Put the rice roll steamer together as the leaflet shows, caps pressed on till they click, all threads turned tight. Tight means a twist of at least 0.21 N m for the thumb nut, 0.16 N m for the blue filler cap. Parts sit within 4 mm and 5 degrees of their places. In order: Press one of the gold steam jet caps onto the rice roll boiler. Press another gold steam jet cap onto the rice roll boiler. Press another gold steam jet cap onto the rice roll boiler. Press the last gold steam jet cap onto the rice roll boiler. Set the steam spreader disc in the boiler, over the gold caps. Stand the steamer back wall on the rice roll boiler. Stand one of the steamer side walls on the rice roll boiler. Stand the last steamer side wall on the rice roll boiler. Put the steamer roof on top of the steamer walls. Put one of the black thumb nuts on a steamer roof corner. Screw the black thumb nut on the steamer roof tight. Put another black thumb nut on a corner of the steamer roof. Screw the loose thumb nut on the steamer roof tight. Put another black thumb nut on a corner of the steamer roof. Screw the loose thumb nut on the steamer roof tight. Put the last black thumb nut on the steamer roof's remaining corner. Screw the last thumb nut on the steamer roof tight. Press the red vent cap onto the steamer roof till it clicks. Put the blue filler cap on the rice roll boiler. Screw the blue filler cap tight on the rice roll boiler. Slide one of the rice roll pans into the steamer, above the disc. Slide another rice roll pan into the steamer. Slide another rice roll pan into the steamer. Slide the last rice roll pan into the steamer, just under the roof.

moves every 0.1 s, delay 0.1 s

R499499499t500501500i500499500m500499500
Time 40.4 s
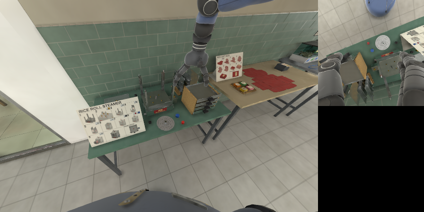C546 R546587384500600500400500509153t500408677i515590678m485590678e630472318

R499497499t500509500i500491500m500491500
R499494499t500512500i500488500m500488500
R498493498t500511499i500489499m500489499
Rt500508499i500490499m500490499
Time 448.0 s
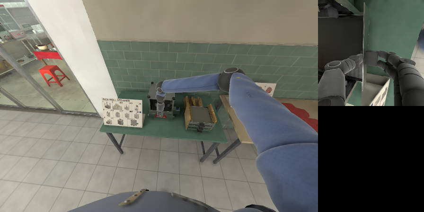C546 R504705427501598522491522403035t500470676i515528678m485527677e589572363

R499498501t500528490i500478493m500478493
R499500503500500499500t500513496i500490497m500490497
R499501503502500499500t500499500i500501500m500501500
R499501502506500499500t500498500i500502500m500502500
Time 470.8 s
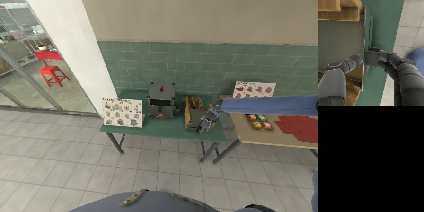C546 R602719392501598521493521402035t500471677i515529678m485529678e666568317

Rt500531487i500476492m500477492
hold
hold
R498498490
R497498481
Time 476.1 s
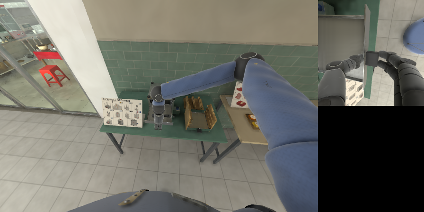C546 R500682378500598522492522403035t500472676i515529678m485529678e598554363

hold
R499498499
hold
hold
hold
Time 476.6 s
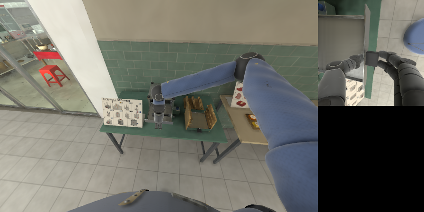C546 R500682380500597522492522403035t500472676i515529678m485529678e598554363

R499498507
R500498516
R501498526
R502498532e502497500
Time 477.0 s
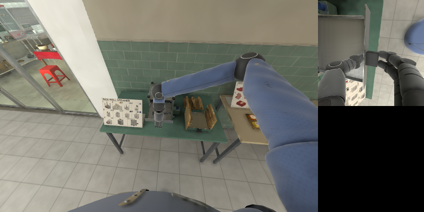C546 R501682384500598522492522403035t500472676i515529678m485529678e599554363

R503499540e501498500
R504499545e501501500
R504500546e499502501
R503500544e496501502
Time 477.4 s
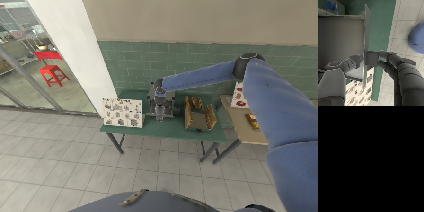C546 R503683402500598522492522403035t500472676i515529678m485529678e598554362

R502500538
R501498532
R501498524
R501498517
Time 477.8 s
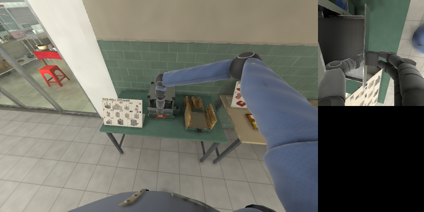C546 R504684417500598522492522403035t500472676i515529678m485529678e595554363

R500498508
hold
hold
hold
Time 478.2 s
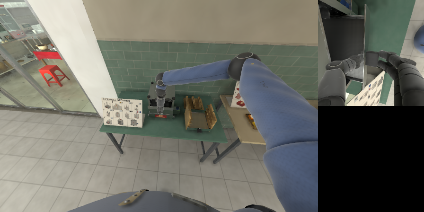C546 R504684421500598522492522403035t500472676i515529678m485529678e595555363

hold
R499501500500500500500t500516495i500487497m500488497
R499504501t500499500i500499500m500499500
R499506502503501499500t500499500i500501500m500501500
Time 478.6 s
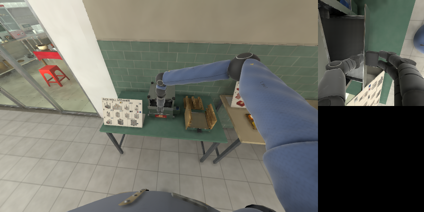C546 R504685421500598521492521403036t500471677i515529678m485529678e595555363

R499505501507502498500t500498500i500503500m500503500
R499501499512502498500t500497500i500504500m500503500
R499497497517501498500t500494500i500504500m500504500
R499495496519500498500t500495500m500504500e501497499
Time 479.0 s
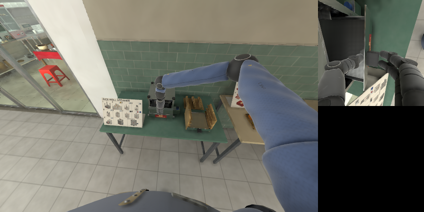C546 R505686422503594533490533406043t500468677i515534678m485533678e594556363

R499495497520500498500
R498495500520500498500i500499500m500501500
R498496502520500497500
R498495505520500497500m500499500
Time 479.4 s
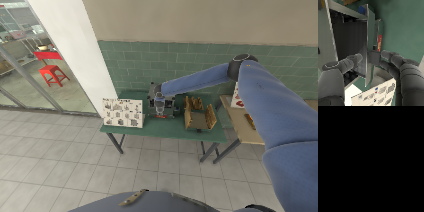C546 R505685423505581558492558419050t500464677i515536679m485537678e594556364

R498495505520500498500i500498499
R499495505520500498500i500498499e487509503
R499494506520500498500m500499500e483509503
R498495507520500498500i500499500m500498500
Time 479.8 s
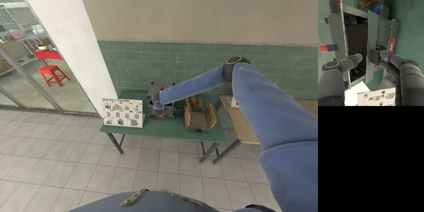C546 R504682426507562578494579438049t500464677i515534678m485536678e589559365

R499497507520501498500
R498498505520501498500m500499500
R498500502519500498500
R499499502513500498500i500500501
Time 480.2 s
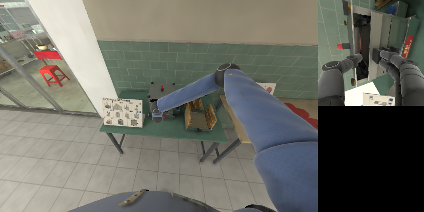C546 R504680429509538592496592462048t500464677i515534678m485535678e583567366

R500499503
R499498503i500499500
R499499503
Rm500498500
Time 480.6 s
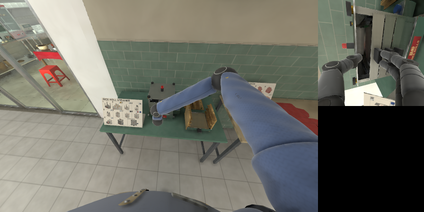C546 R504680430509531595497595469050t500464677i515536678m485536678e581571366

Rm500497500
R499499502500500500500t500497500i500501500m500501500
R498498497498500500500i500502500
R498497490494500501500m500502500
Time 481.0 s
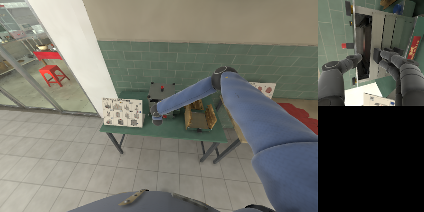C546 R504680430509532594497595468051t500463677i515536678m485536678e581571366

R497497481490500501500i500502500
R500496474487500501500i500501500
R510501469486500501500
R521507467486500501500e531493494
